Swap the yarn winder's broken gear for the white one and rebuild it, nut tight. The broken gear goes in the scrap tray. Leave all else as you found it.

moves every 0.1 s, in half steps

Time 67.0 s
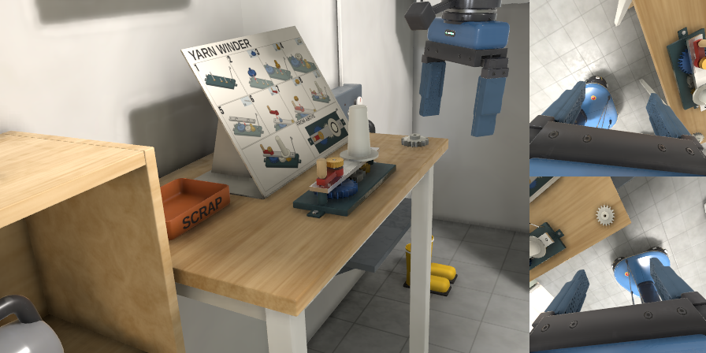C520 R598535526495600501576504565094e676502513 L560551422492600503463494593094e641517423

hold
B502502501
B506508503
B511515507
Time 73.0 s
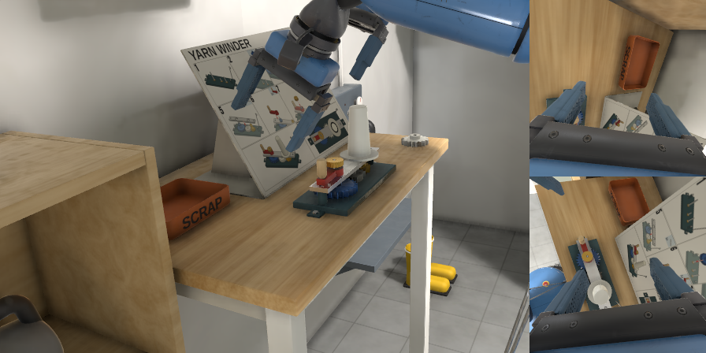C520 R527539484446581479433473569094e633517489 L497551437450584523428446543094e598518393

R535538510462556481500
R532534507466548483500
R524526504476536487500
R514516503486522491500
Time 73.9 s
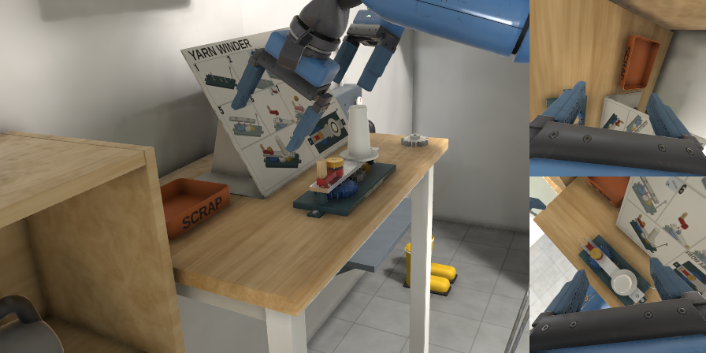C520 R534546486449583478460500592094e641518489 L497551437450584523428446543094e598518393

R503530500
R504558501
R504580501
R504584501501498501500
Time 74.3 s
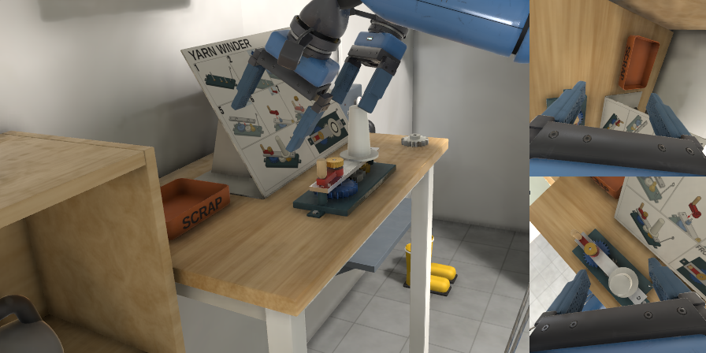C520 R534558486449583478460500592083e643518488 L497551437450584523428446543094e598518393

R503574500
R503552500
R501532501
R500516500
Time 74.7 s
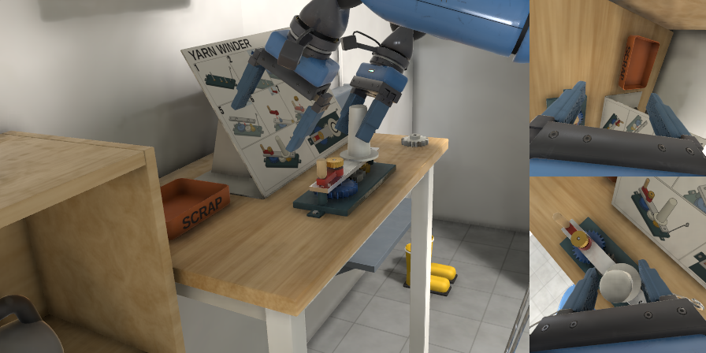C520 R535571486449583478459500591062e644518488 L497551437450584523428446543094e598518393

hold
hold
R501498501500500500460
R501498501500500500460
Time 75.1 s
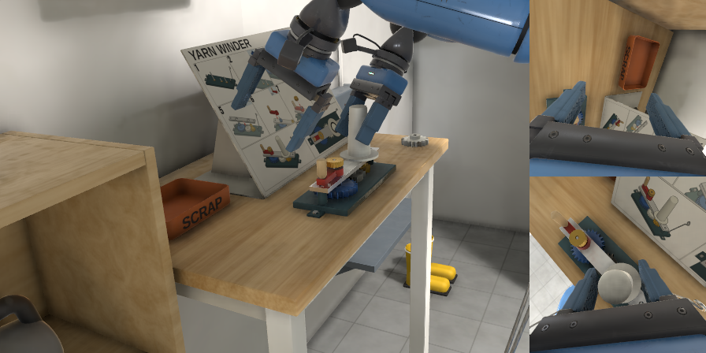C520 R535571487448583478460499591062e644518488 L497551437450584523428446543094e598518393

R500500500500500500460
hold
R500500500500500500460
R500498500500500500460
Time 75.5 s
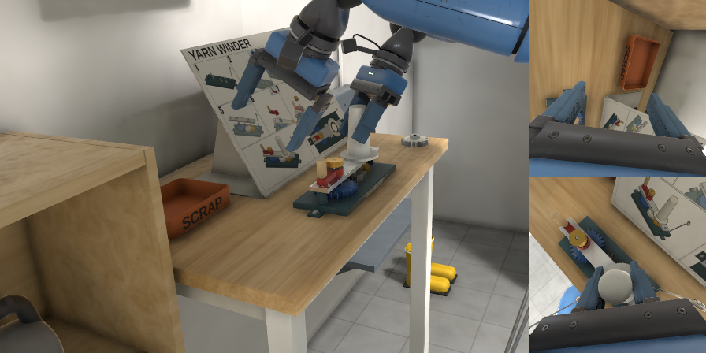C520 R535571486448583478460500591038e644518488 L497551437450584523428446543094e598518393

R500498500500500500490
R500500500500500500490
R501500499500500500490
hold
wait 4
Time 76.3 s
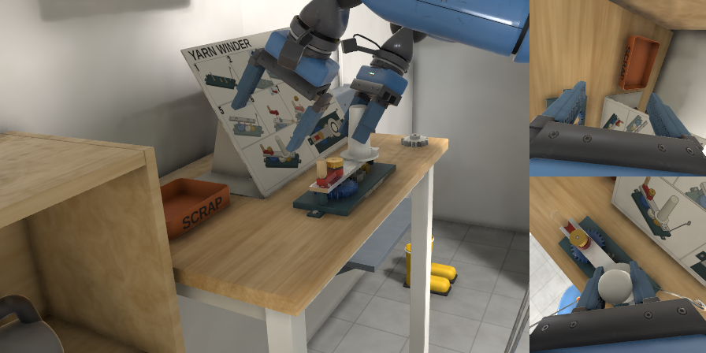C520 R535571486448583478460500591037e644518488 L497551437450584523428446543094e598518393

R500488500 L510504510497504494460
R500474500 L522512523492510489460
R501458501 L542524543485518481460
R503446503 L560534559479524473500
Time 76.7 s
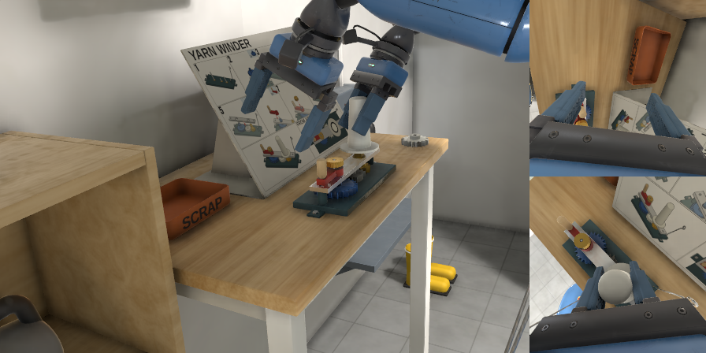C520 R535566486448583478460499591037e644518488 L502554443459589521427454551094e595518394

R511434514 L570540568475528466500
R524430527 L573540571473532464460
R541442544 L572538570473532464500
R552460558500502500500 L566534561476528467500
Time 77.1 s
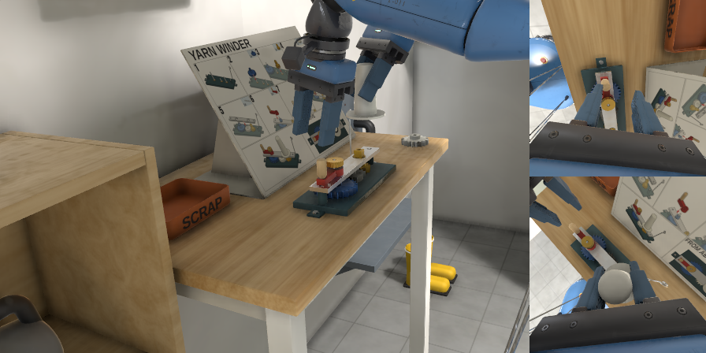C520 R540552492448583478460499591037e647518488 L517563458487599508434485573042e585517402

R549470570 L549524544485520476500
R539476577 L529514527490512484500
R516486577 L513506513
R495500572500502500500 L504500504500502497500
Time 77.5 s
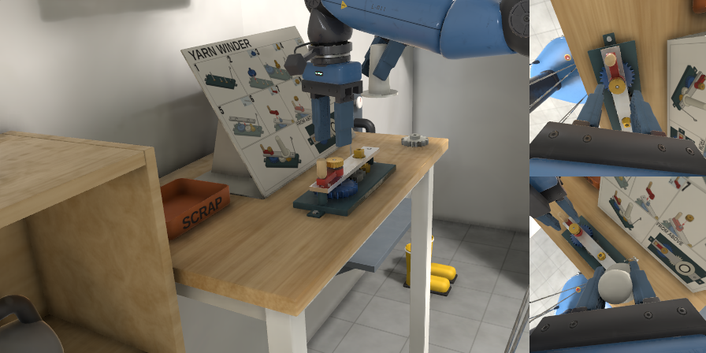C520 R548547508448582478460500592037e648518488 L525566465500600500441500581042e580516408

R487528564 L500500500
R488556554
R493578541
R495590530
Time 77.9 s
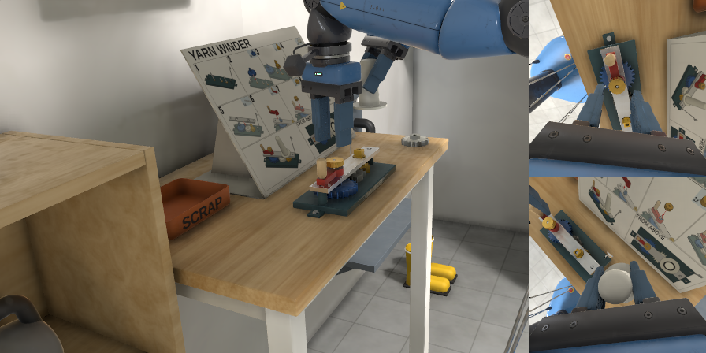C520 R545558520448582478461500592037e643518491 L524567465500600500441500581042e580516408

R498594516503502500500
R500590508
R500572503
R500552500
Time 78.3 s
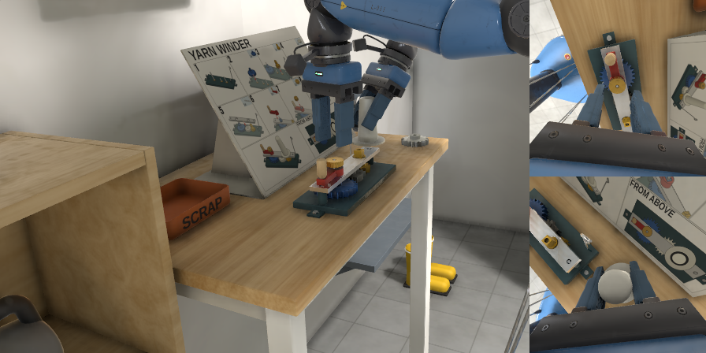C520 R545577523448583479461500592037e642517492 L525566465500600500441500581042e580516408

R501534499
R503522500500500500525
R500510500
R500502500
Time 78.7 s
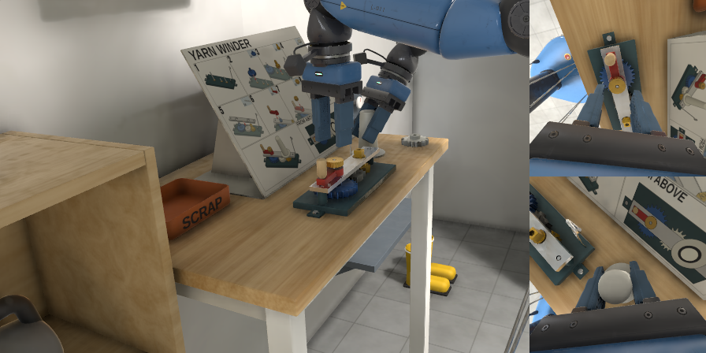C520 R545583523448583479461499592038e641517492 L525566465500600500441500581042e580516408

hold
hold
hold
hold
hold
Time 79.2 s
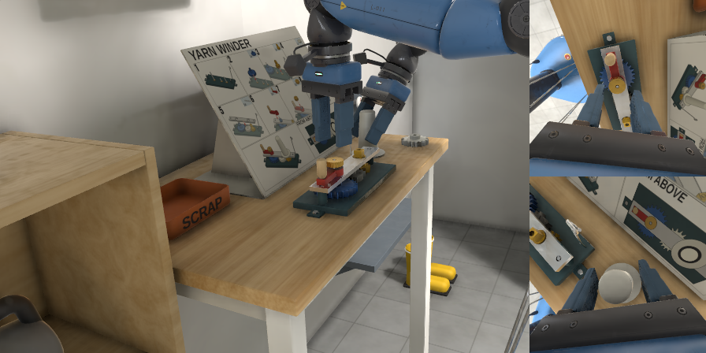C520 R545583523448583479462499592062e641517492 L525566465500600500441500581042e580516408

R500490500 L500508500
R500478500 L501520499
R500460500 L501532499
R500444500 L501540499
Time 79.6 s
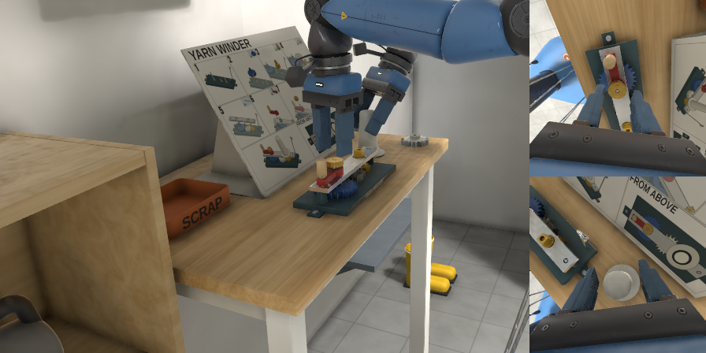C520 R545576523448583479462499592062e642518492 L525572465500600500441500581042e580516407

R500438500 L501534499
R500440500 L500522500
R500454500 L500510500
R500472500
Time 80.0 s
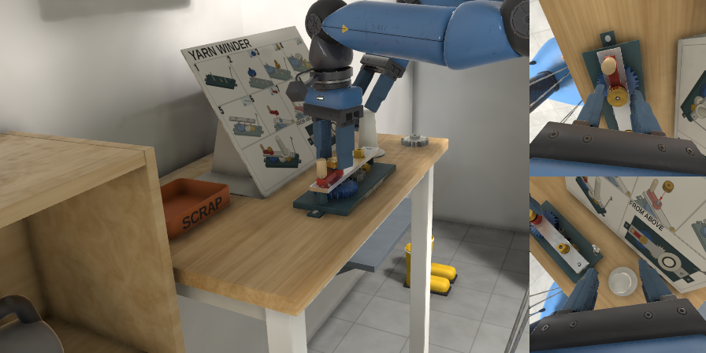C520 R545565523448583479462499592062e642518491 L525576465500600500441500581042e580516407

R500488500
hold
hold
L500500500500500500460
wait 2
L500498500
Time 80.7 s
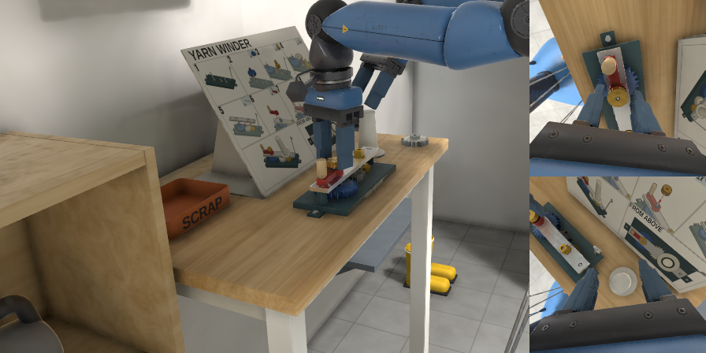C520 R545564523448583479462499592062e642518491 L525576465500600500441500581036e580516407

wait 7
L500496500
hold
hold
L500496500500454500500
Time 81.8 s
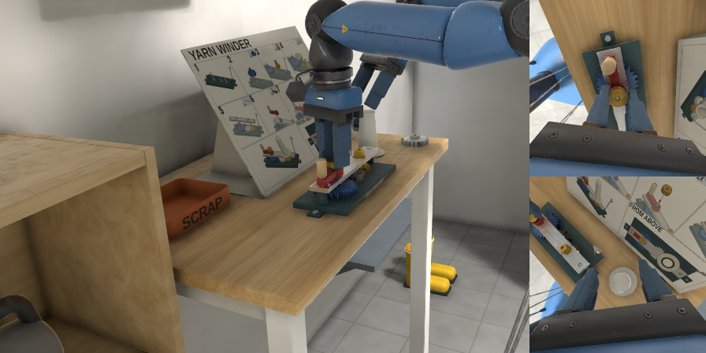C520 R545564523448583479462499592062e642518491 L525576465500600500441500581027e580516407

L500496500500406500500
L500496500500388500500
L500496500500388500500
L500496500500390500500
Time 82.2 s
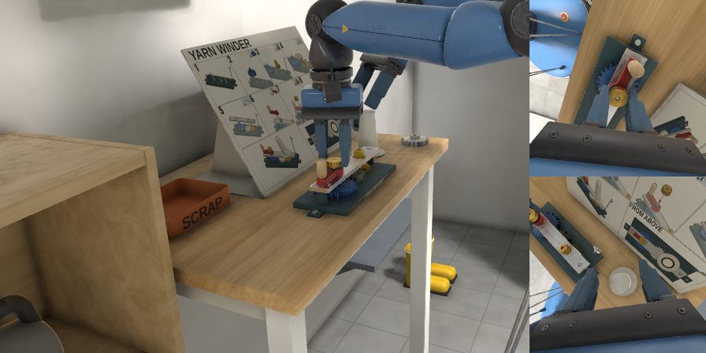C520 R545564523448583479462499592062e642518491 L525576465500600500401500517027e581516407

L500496500500390500500
L500496500500390500500
L500496500500388500500
L500496500500390500500
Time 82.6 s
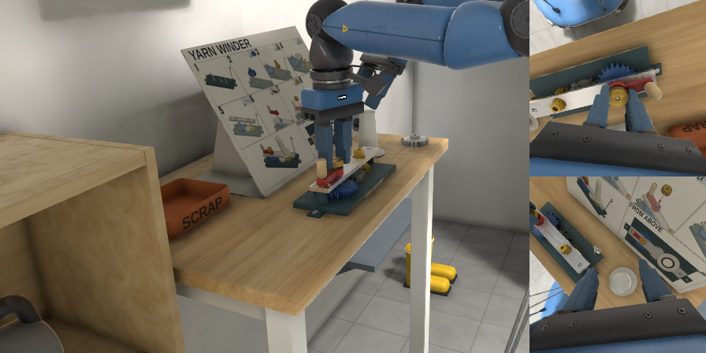C520 R545564523448583479462499592062e642518491 L525576465500600500422500438027e581516407

L500496500500390500500
L500496500500390500500
L500496500500390500500
L500496500500388500500
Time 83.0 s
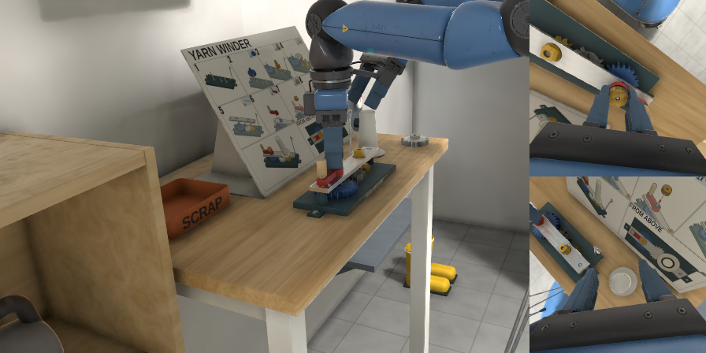C520 R545564523448583479462499592062e642518491 L525576465500600500494500400027e580516407

L500496500500388500500
L500496500500390500500
L500496500500390500500
L500496500500390500500
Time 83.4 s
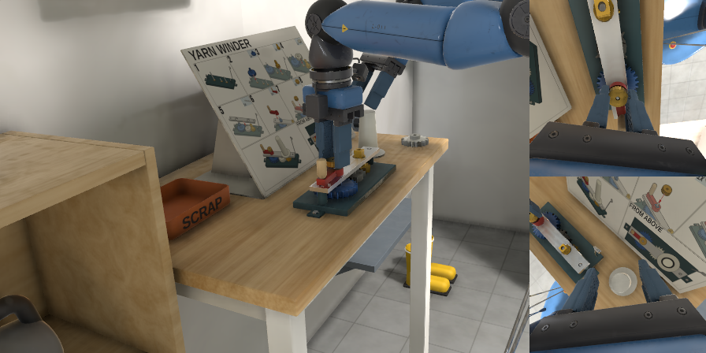C520 R545564523448583479462499592062e642518491 L525576465500600500571500430027e580516408

L500496500500390500500
L500496500500388500500
L500496500500388500500
L500496500500390500500
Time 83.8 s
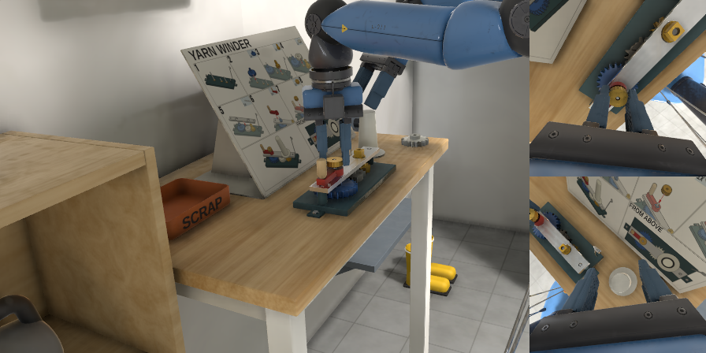C520 R545564523448583479462499592062e642518491 L525576465500600500600500507027e580516408

L500496500500398500500
L500496500500436500500
L500496500500478500500
hold
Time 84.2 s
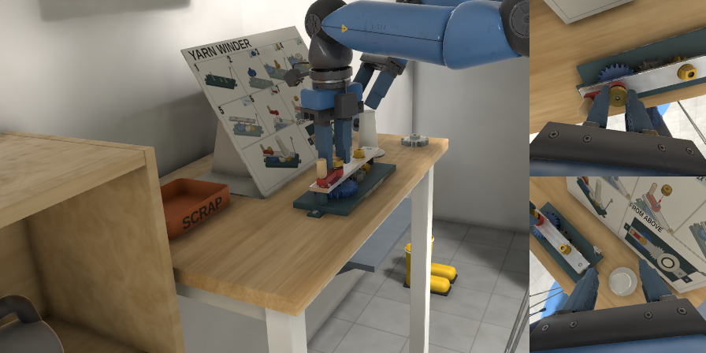C520 R545564523448583479462499592062e642518491 L525576465500600500585500553027e580516408

hold
L500496500500500500510
L500496500500500500509
hold
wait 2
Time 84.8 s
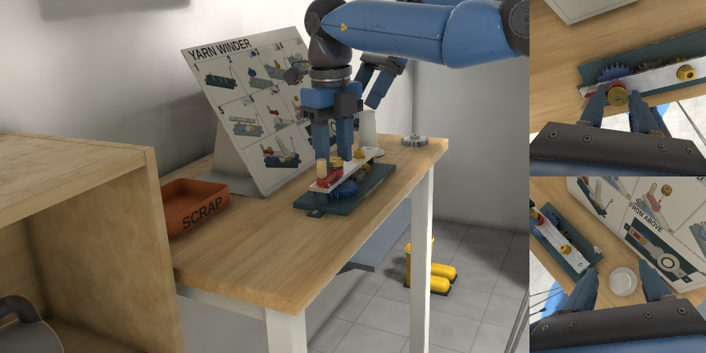C520 R545564523448583479462499592062e642518491 L525576465500600500585500553036e580516408

hold
L501500499500526500500
L501500499500574500500
L501500499500608500500
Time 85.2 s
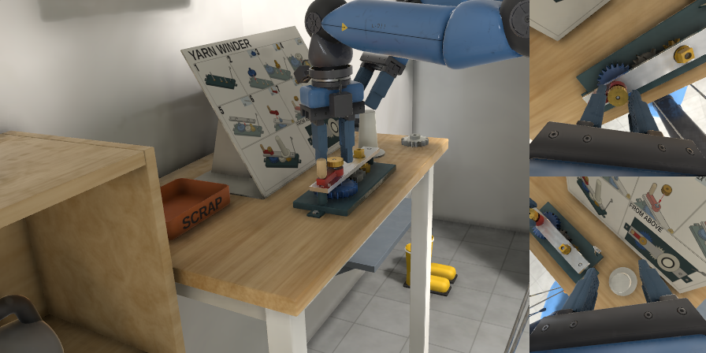C520 R545564523448583479462499592062e642518491 L525576465500600500598500519036e580516407

L501500501500616500500
L501500501500618500500
L500500500500618500500
L499500499500618500500
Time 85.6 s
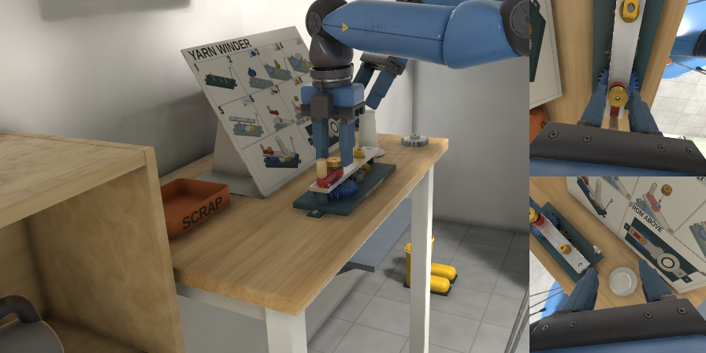C520 R545564523448583479462499592062e642518491 L525576465500600500576500435036e580516408

L500500500500618500500
L501500499500616500500
L501500499500616500500
L500498500500618500500
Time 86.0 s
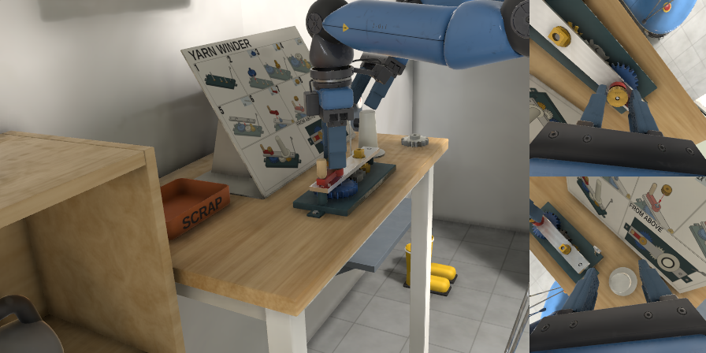C520 R545564523448583479462499592062e642518491 L525576465500600500497500400036e581516407

L500498500500618500500
L500498500500618500500
L500500500500618500500
L500500500500618500500
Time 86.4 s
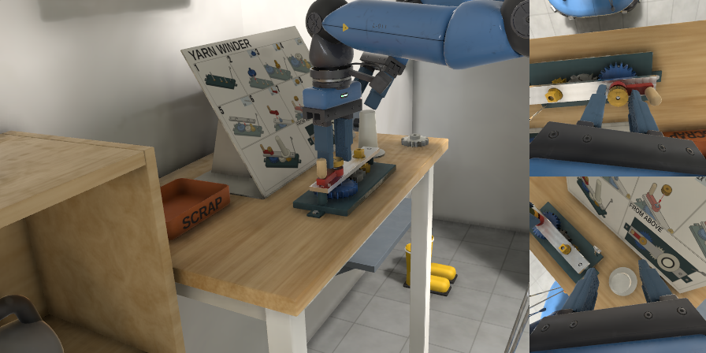C520 R545564523448583479462499592062e642518491 L525576465500600500419500441036e581516407

L500500500500618500500
L500500500500616500500
L500498500500616500500
L500498500500618500500
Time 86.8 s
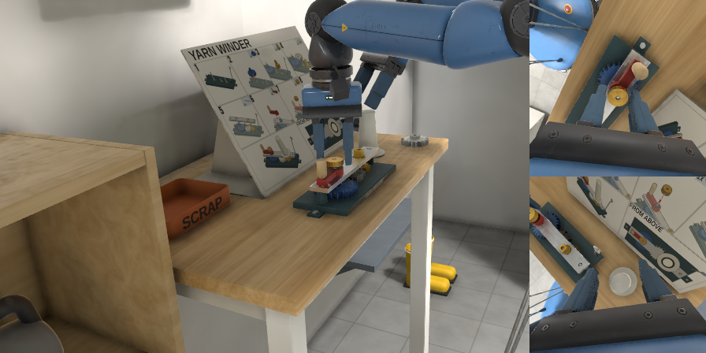C520 R545564523448583479462499592062e642518491 L525576465500600500403500526036e580516407

L500500500500618500500
L500500500500618500500
L500500500500618500500
L501500499501616501500
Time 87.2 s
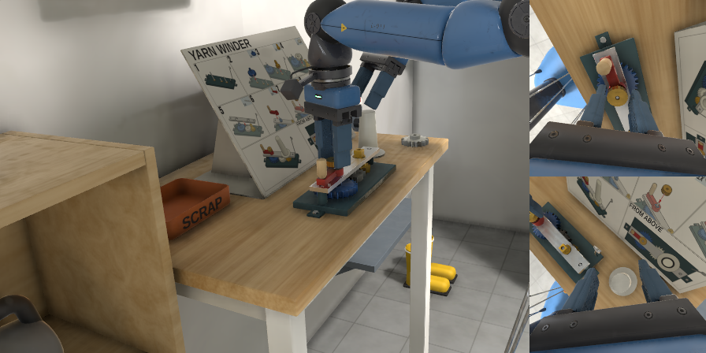C520 R545564523448583479462499592062e642518491 L525576465501600500460500592036e580516408

L501500499501616501500
L500498500500592500464
L500498500500544500500
L500500500
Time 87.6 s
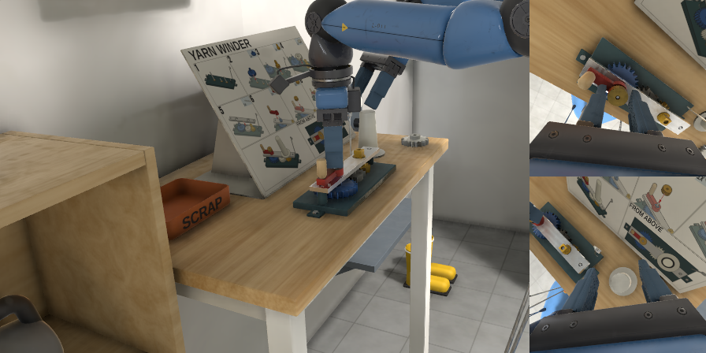C520 R545564523448583479462499592062e642518491 L525576465500600500512500599036e580516407

hold
hold
hold
L500498500500474500500
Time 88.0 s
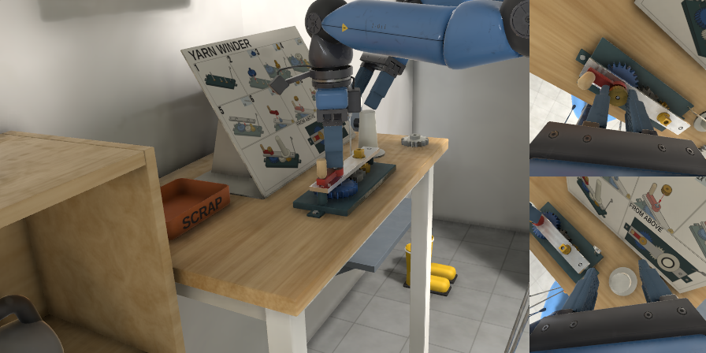C520 R545564523448583479462499592062e642518491 L525576465500600500509500600027e580516407

L500498500500426500500
L500498500500392500500
L500498500500384500500
L500498500500384500500
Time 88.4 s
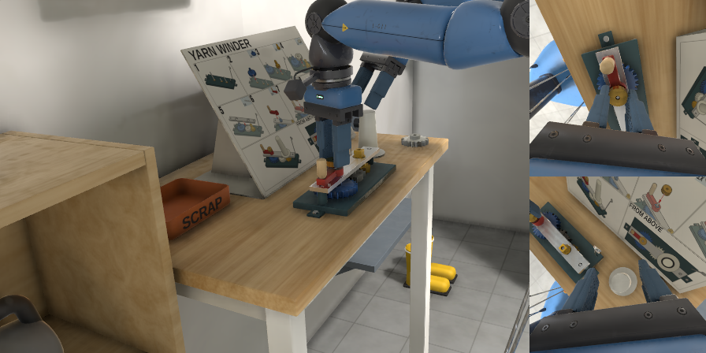C520 R545564523448583479462499592062e642518491 L525576465500600500435500576027e580516407

L500498500500382500500
L500498500500382500500
L500498500499382499500
L500498500499382499500
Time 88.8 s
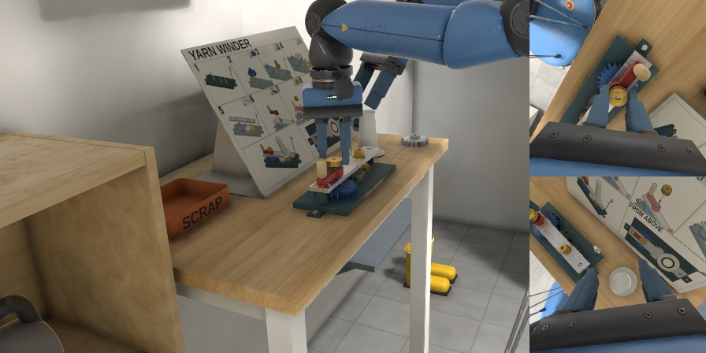C520 R545564523448583479462499592062e642518491 L525576465500600500400500497027e580516407

L500498500500382500500
L500498500500384500500
L500498500500382500500
L500498500500382500500
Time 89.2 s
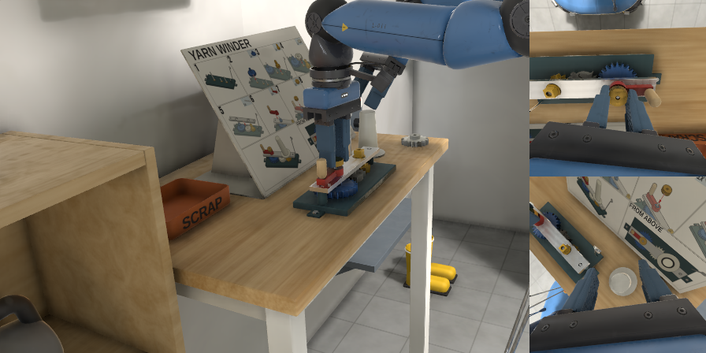C520 R545564523448583479462499592062e642518491 L525576465500600500440500420027e580516407

L500498500500382500500
L500498500500382500500
L500498500500382500500
L500498500500382500500
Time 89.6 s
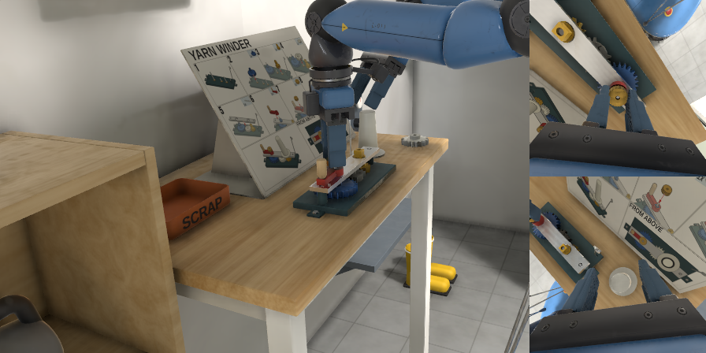C520 R545564523448583479462499592062e642518491 L525576465500600500526500403027e580516408

L500498500500382500500
L500498500500382500500
L501498501500382500500
L501498501500382500500
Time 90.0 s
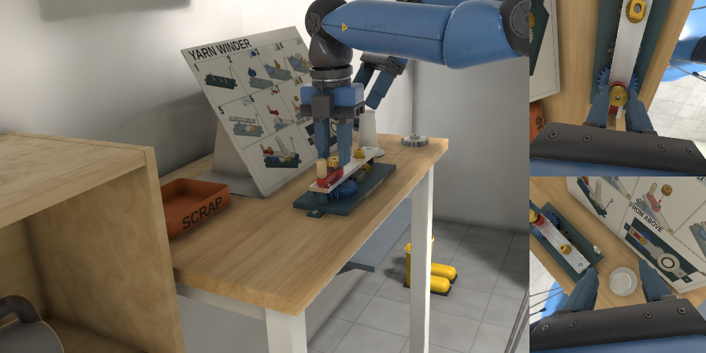C520 R545564523448583479462499592062e642518491 L525576465500600500592500460027e580516408

L500498500500382500500
L500498500500382500500
L500498500500382500500
L500498500500410500500
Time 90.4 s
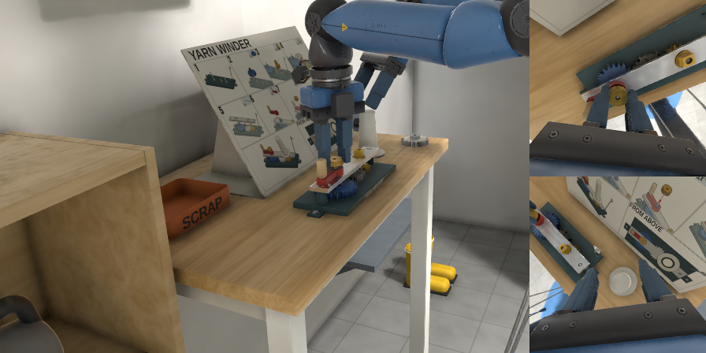C520 R545564523448583479462499592062e642518491 L525576465500600500590500544027e580516407

L500498500500458500500
L500498500500490500500
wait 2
L500498500500500500510
L500498500500500500509
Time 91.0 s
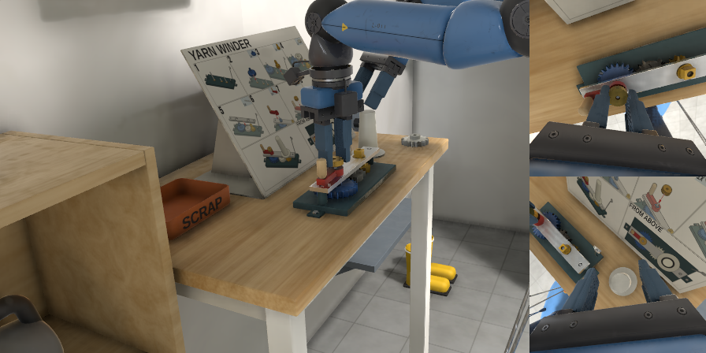C520 R545564523448583479462499592062e642518491 L525576465500600500585500553027e580516407

hold
hold
hold
hold
L500500500500526500500
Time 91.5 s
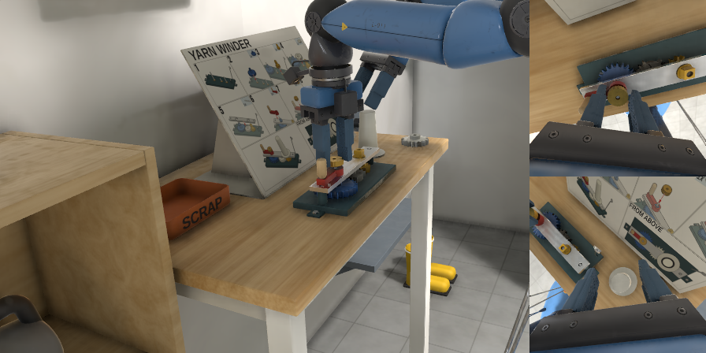C520 R545564523448583479462499592062e642518491 L525575465500600500585500553036e580516407

L500500500500574500500
L500500500500606500500
L503500500500616500500
L503500500500618500500
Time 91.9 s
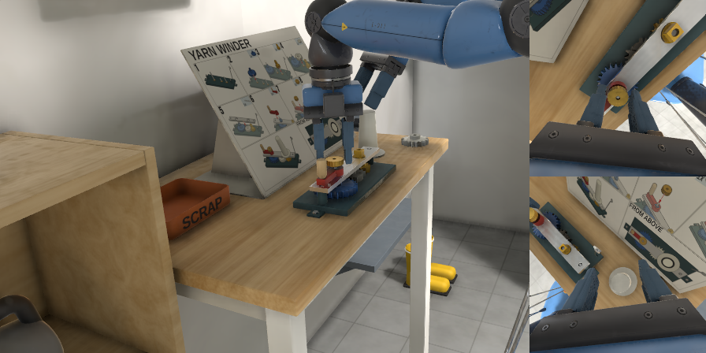C520 R545564523448583479462499592062e642518491 L525575465500600500599500486036e580516407

L500500500500618500500
L499500499500618500500
L500500500500618500500
L500500500500618500500
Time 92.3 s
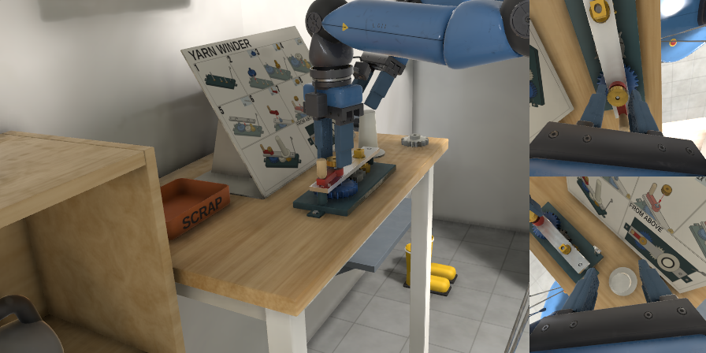C520 R545564523448583479462499592062e642518491 L525576465500600500550500414036e580516407

L500500500500618500500
L500498500500618500500
L501498499500616500500
L501500499500616500500
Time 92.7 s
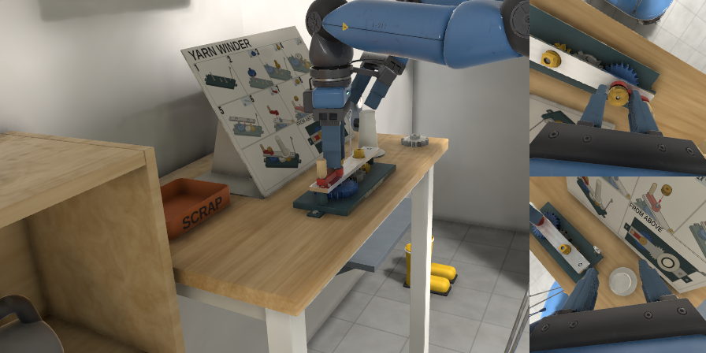C520 R545564523448583479462499592062e642518491 L525575465500600500464500407036e581516407

L500500500500618500500
L500500500500618500500
L500500500500618500500
L500500500500618500500
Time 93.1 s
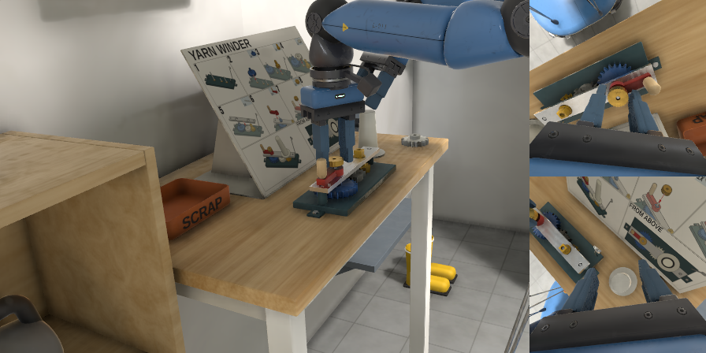C520 R545564523448583479462499592062e642518491 L525576465500600500404500470036e581516407

L500500500500618500500
L500500500500616500500
L500498500500618500500
L500498500500618500500
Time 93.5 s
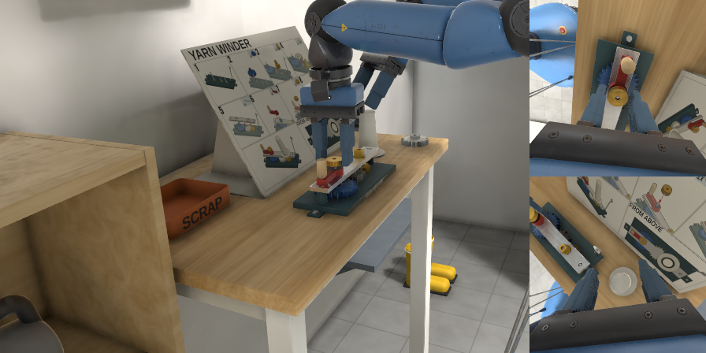C520 R545564523448583479462499592062e642518491 L525576465501600500417501556036e580516408

L500500500500618500500
L500500500501618501500
L500500500501616501500
L501500499500590500464
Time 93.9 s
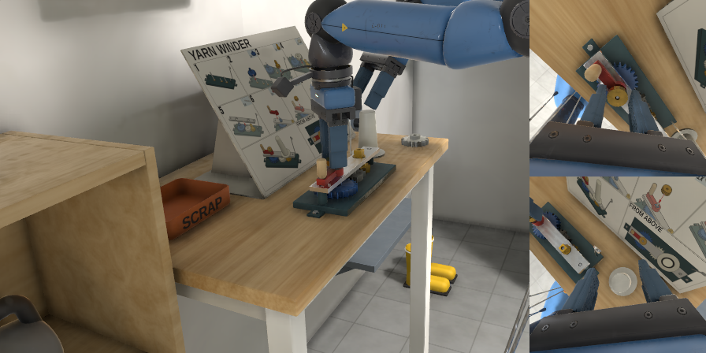C520 R545564523448583479462499592062e642518491 L525576465500600500492500600036e580516407

L500500500500544500500
L500500500
hold
hold
hold
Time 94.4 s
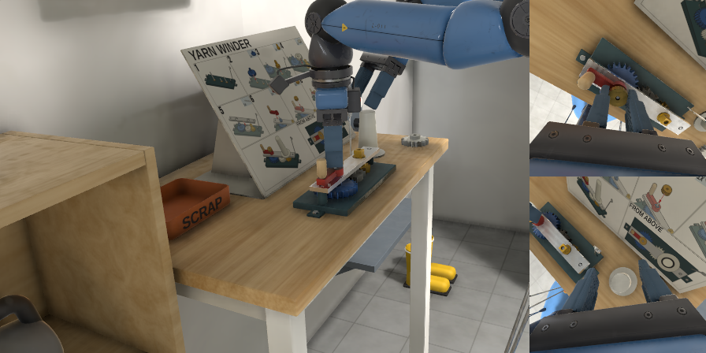C520 R545564523448583479462499592062e642518491 L525576465500600500512500599027e580516407

L500500500500472500500
L500500500500426500500
L500500500500394500500
L500500500500384500500
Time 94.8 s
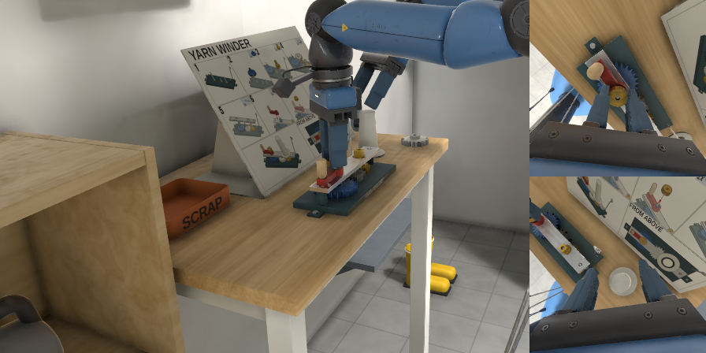C520 R545564523448583479462499592062e642518491 L525576465500600500464500593027e580516407

L500500500500382500500
L500500500500382500500
L500500500500382500500
L500500500499382499500
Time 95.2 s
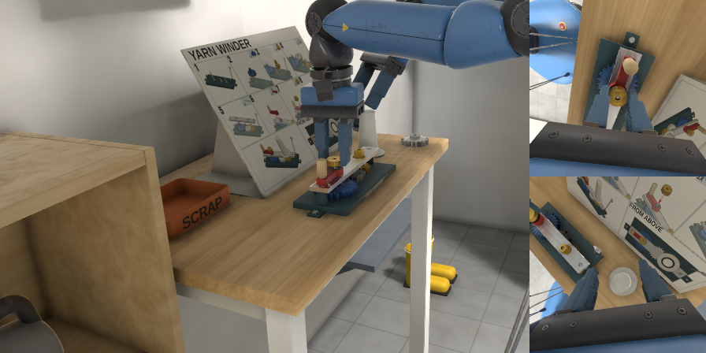C520 R545564523448583479462499592062e642518491 L525576465500600500405500530027e580516407

L500498500499382499500
L500498500500382500500
L500498500500382500500
L500498500500382500500
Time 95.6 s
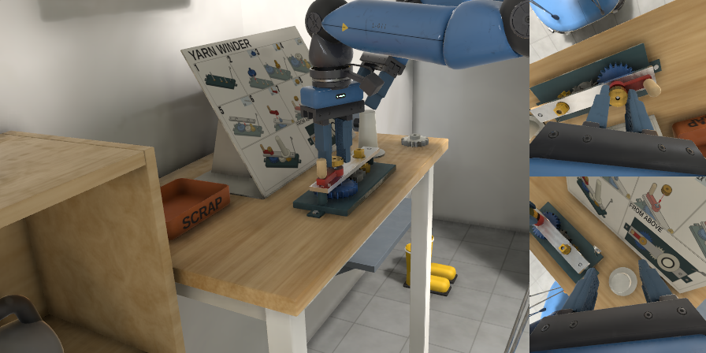C520 R545564523448583479462499592062e642518491 L525576465500600500417500444027e580516407

L500498500500382500500
L500498500500384500500
L500498500500382500500
L500498500500382500500
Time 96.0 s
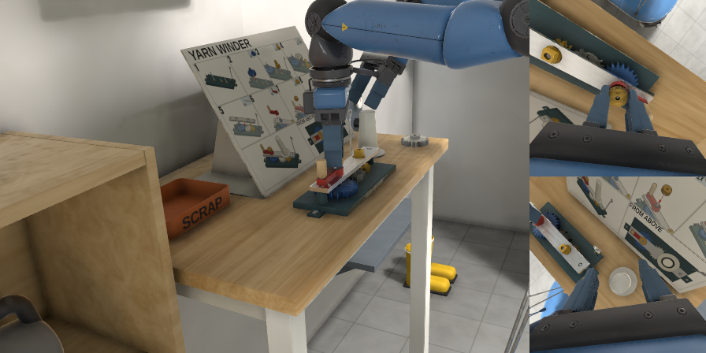C520 R545564523448583479462499592062e642518491 L525576465500600500492500400027e580516407

L500498500500382500500
L500498500500382500500
L500498500500382500500
L500498500500382500500
